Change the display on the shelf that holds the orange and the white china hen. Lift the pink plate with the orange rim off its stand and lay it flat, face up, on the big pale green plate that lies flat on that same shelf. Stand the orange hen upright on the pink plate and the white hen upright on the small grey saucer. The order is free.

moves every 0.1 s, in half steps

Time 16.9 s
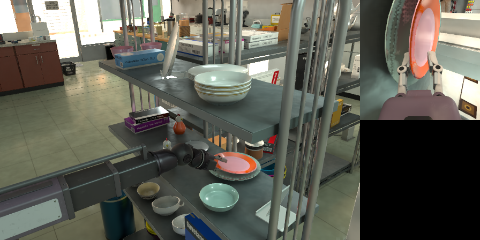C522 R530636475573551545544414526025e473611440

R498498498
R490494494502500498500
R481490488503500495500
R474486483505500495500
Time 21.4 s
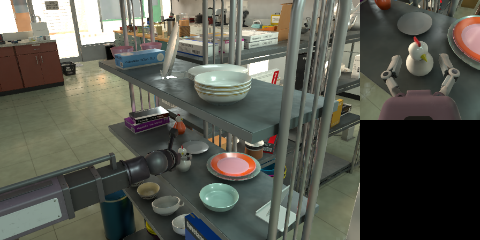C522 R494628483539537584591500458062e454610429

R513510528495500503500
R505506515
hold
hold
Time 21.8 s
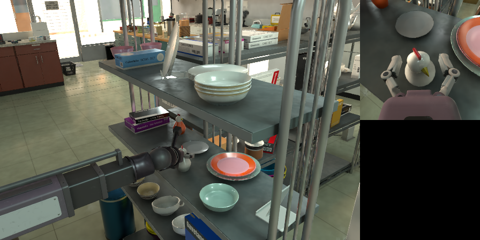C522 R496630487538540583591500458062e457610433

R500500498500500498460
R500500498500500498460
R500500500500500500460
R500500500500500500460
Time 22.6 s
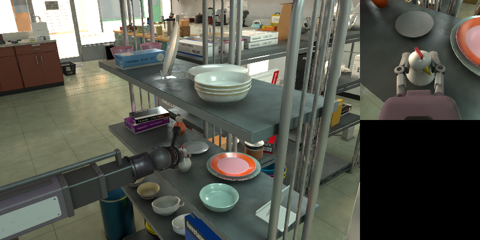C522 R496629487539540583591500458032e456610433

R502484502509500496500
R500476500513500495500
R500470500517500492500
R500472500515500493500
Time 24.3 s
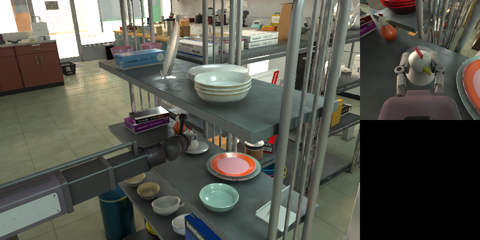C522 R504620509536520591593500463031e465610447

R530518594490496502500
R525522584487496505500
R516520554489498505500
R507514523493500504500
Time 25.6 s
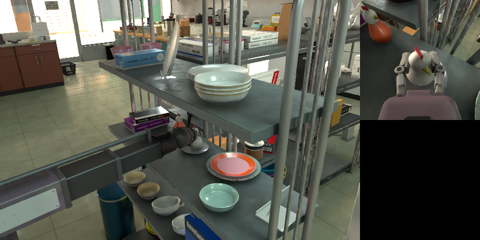C522 R509627525533534588594500465031e474610466

R500510502
R500504500498500500527
hold
hold
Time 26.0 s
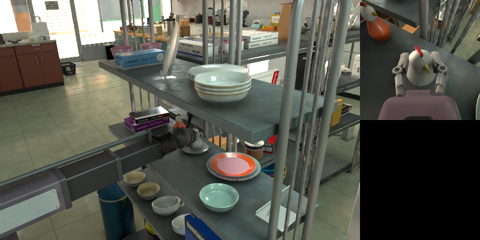C522 R509628525533535588594500465042e474610467

hold
hold
hold
R500498498
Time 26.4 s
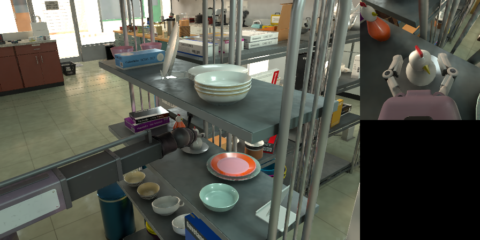C522 R509628525533536588594500465059e474610467

R494496483502500500500
R488492466504500499500
R478488448508500498500
R467484444510502498500
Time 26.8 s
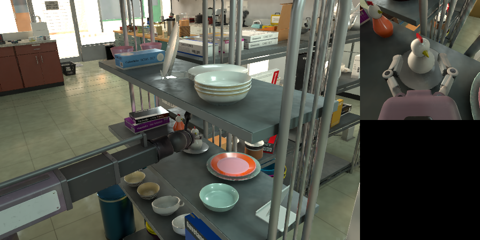C522 R505626517533532589594500465059e471610460

R452480468511504495500
R439480504511506495500
R441484538509508496500
R449488563505510497503
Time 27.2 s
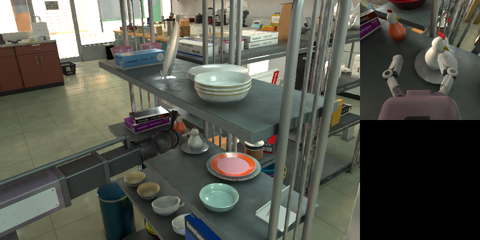C522 R493622520539524589592500460059e458610458

R460494585502508500500
R467500600500508500500
R473504605498508500500
R476508604497506503500
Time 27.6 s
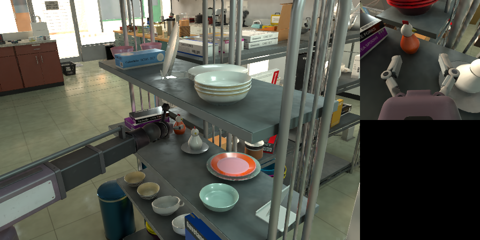C522 R486623541544525586589500455062e449610477

R482506584497504503500
R489506560
R493502530498500500500
hold
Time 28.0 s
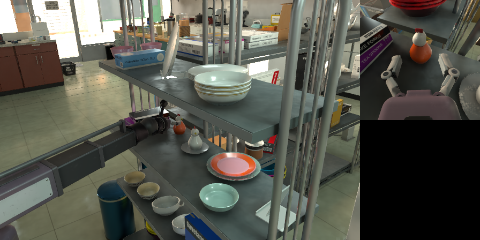C522 R484624552545527585589500453062e447610490

hold
hold
hold
R500500500
R503502505
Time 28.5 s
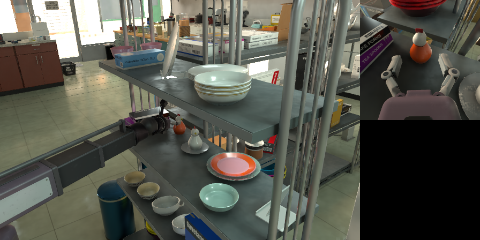C522 R484623552545527585589500454062e447610490

R507506515497500503500
R514512527495500503500
R521516540491500504500
R528520549489498505500
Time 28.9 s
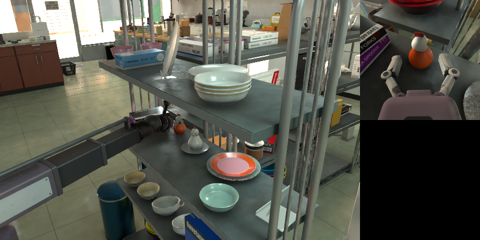C522 R488626559544533584589500454062e451610496

R530520553489498507500
R525518546491500506500
R515512531493500504500
R510508516
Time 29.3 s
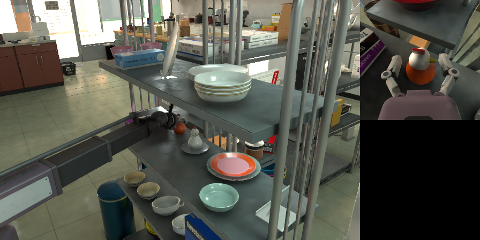C522 R492629567542539582589500454062e457610507

R505504505498500500500
hold
hold
R500498500500500500460
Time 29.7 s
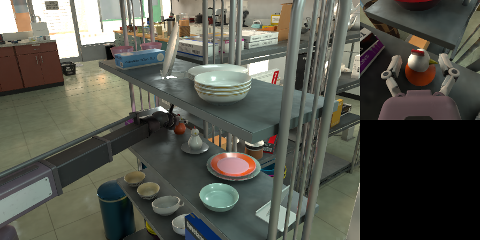C522 R493630567542539582589500454062e457611508

R500498500500500500460
R500498500500500500460
R500498500498500500460
R500500500498500500460
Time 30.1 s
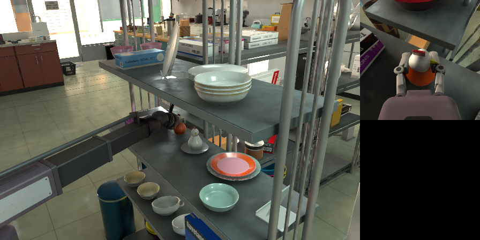C522 R493630567542540581589499454032e457610508

R500500500500500500467
hold
hold
R500496502502500500500
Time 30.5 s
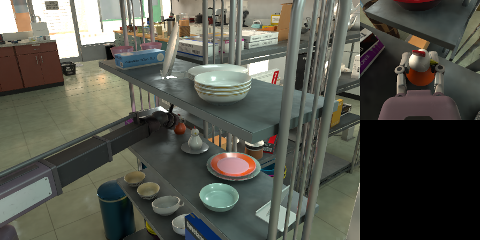C522 R493630567542539582589500454031e457610508

R502486502508500498500
R502474502515500495500
R500462500518500490500
R500462500520500489500
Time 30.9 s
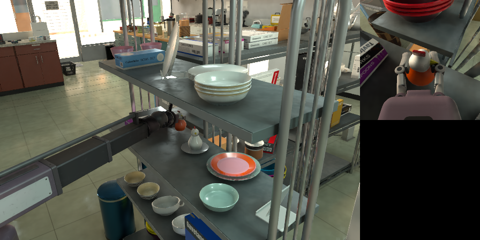C522 R493624568544528585589500454031e457610507

R500468498518500490500
R502478498511500493500
hold
hold
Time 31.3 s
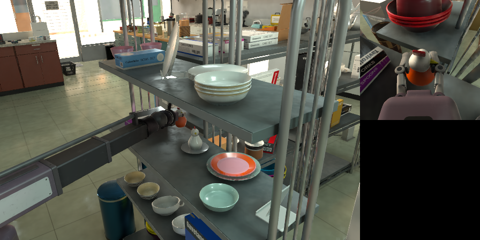C522 R493620568545520587589500454031e456610505

hold
R493498487500500500500
R485498471
R473496443502500500500
R461494421
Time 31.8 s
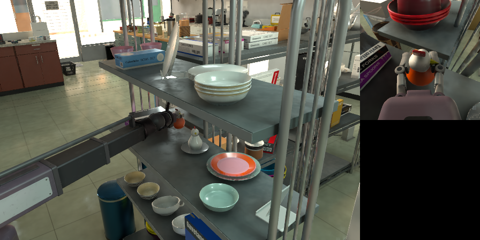C522 R490620561545520587589500454031e453610499

R454494408502500500500
R454494406502500500500
R461496402504500499500
R473496399503502497500
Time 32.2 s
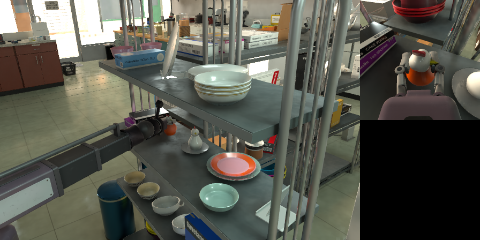C522 R480619541545518587589500454031e443610479

R498496408502506498500
R523496419502510500500
R546496424502512500500
R558498423502514500500
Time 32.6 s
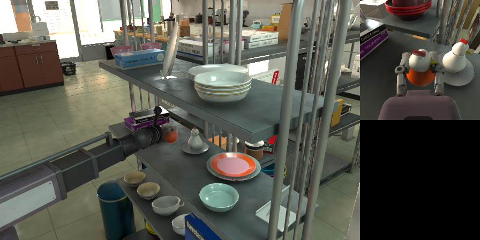C522 R484618522550516585586500449031e442610463

R565498424502514500500
R567498425502514500500
R570498431500514498500
R574500436500516498500
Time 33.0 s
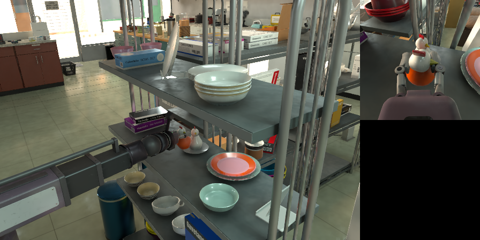C522 R498618507559515580581500441031e451610451

R578502439500516500500
R581502443500514502500
R586502446500514500500
R589504449498516500500
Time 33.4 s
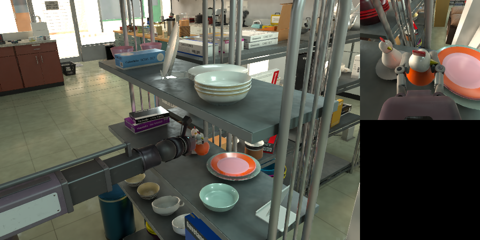C522 R515618494567516573574500433031e463610444

R592504452498516500500
R593504456498514502500
R586506464498512502500
R574508473497510503500
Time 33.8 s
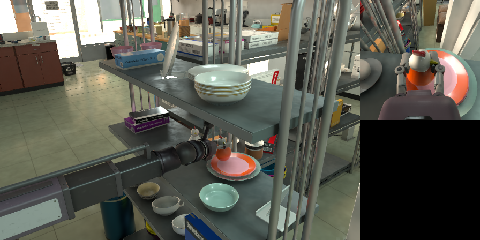C522 R535619485573518566567500425031e478610440

R555514481495508505500
R537518492494504508500
R518518498494502508500
R508514500495502507500
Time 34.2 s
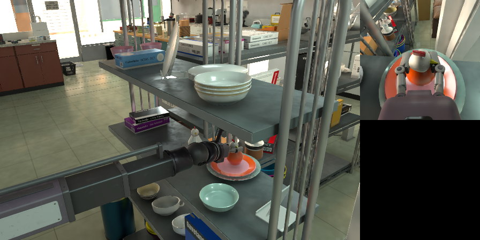C522 R544622483575525562564500423031e486610440

hold
R500504500498500500500
hold
hold
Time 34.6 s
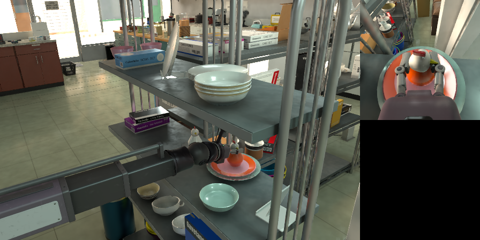C522 R544623483574527561563500423031e486610440

R498504502498500502500
R497510503497500505500
R497512503495498505500
R496512501495498505500
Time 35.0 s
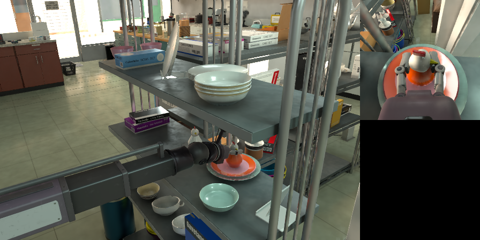C522 R543625483573531561564500423031e486610441

R498508500
R498504500500500502527
hold
R500500500500500500500
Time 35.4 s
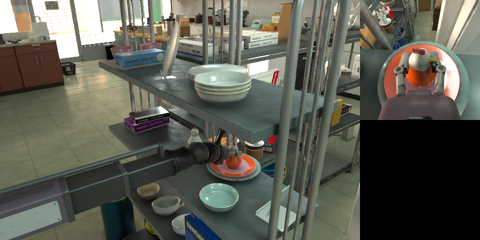C522 R543626483572532561564500423037e486610441

hold
hold
hold
hold
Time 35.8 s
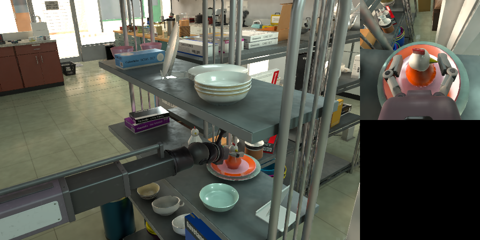C522 R543626483573532561564500423058e486610441

R494498493
R484496485502500500500
R466492469503500497500
R448488452503500495500
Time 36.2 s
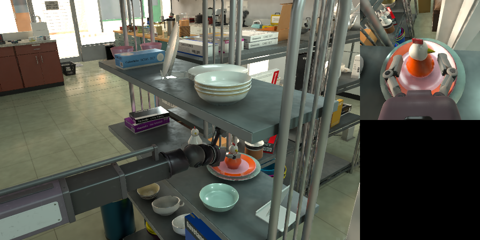C522 R538625478573530561564500423058e482610438

R434486443505500493500
R429484440505500493500
R429484440505500493500
R429486440505500495500
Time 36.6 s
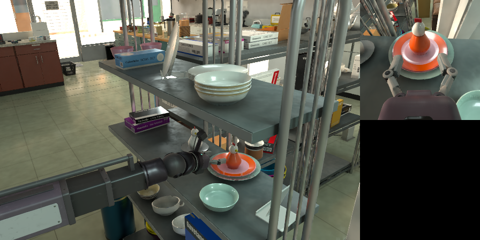C522 R523622466575524562564500423058e466610425

R432486444505500495500
R437486451505500495500
R455490465503500495500
R475494481502500498500
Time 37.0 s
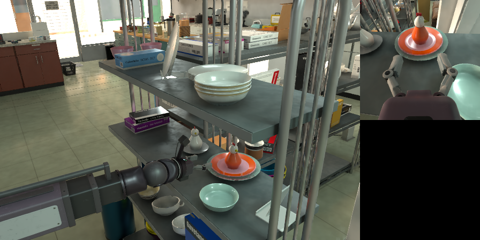C522 R511620456575519563564500423058e453610415

R490498494
hold
hold
hold
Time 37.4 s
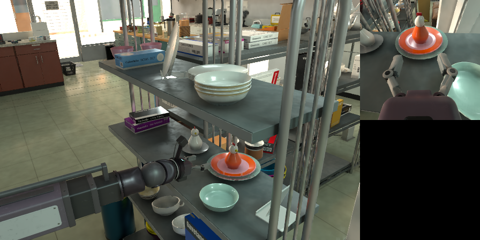C522 R510620456575519563564500423058e451610414

hold
hold
hold
hold
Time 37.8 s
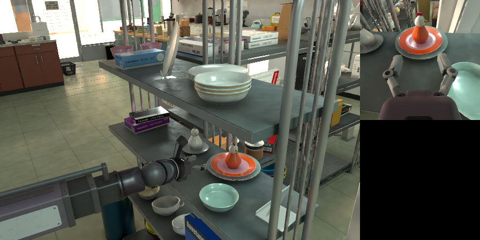C522 R510620456575519563564500423058e451610414

hold
hold
hold
hold
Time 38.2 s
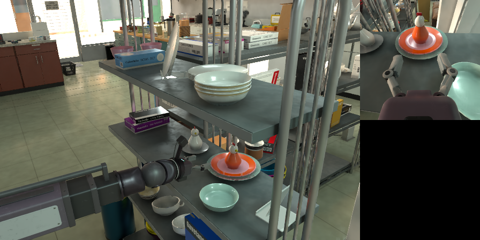C522 R510620456575519563564500423058e451610414

done
